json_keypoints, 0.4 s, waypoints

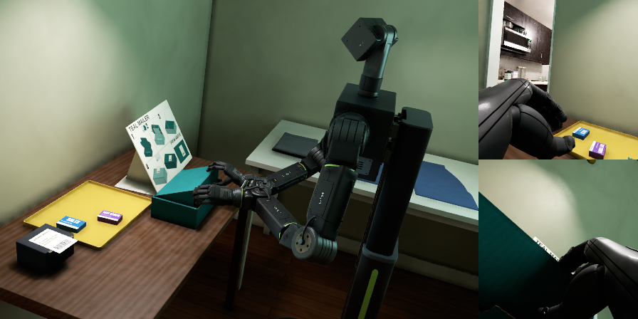R 539 -62 128, 88 2 -48, 48 1 88, 48, tips 13 9 104, 17 70 105, 4 70 105, -11 70 102, -24 68 91. L 490 194 191, 86 -20 -46, -44 -74 -50, 18, tips 13 -24 104, 17 -54 105, 4 -55 105, -10 -55 102, -23 -57 91. Base. Camera 31 1442 913, 24 -88 -40, -94 -32 13
{"right": {"points": [433.6, -63.6, 184.9, 522.7, -62.0, 97.5, 555.3, -61.4, 157.5], "thumb": [12.6, 9.3, 104.5], "index": [17.2, 70.1, 105.4], "middle": [3.8, 70.3, 105.3], "ring": [-10.6, 70.3, 101.6], "little": [-23.5, 68.1, 91.3]}, "left": {"points": [386.6, 217.2, 246.4, 481.8, 179.4, 181.1, 498.6, 207.9, 200.3], "thumb": [12.6, -23.8, 104.4], "index": [17.2, -54.4, 105.0], "middle": [3.7, -54.8, 104.8], "ring": [-10.2, -54.6, 102.5], "little": [-23.5, -56.6, 91.3]}, "base": [0.0, 0.0, 0.000]}

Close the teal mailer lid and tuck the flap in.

{"right": {"points": [435.2, -65.2, 192.6, 513.0, -64.2, 94.6, 553.6, -63.2, 152.4], "thumb": [12.6, 7.3, 104.5], "index": [17.2, 72.1, 105.4], "middle": [3.8, 72.3, 105.3], "ring": [-10.6, 72.3, 102.6], "little": [-22.5, 69.1, 92.3]}, "left": {"points": [385.7, 217.3, 245.7, 481.0, 179.8, 180.2, 497.8, 208.7, 199.4], "thumb": [13.1, -24.1, 104.3], "index": [17.0, -54.4, 104.9], "middle": [3.7, -54.9, 104.7], "ring": [-10.2, -54.8, 102.5], "little": [-23.5, -56.7, 91.3]}, "base": [-0.5, -0.6, 0.000]}
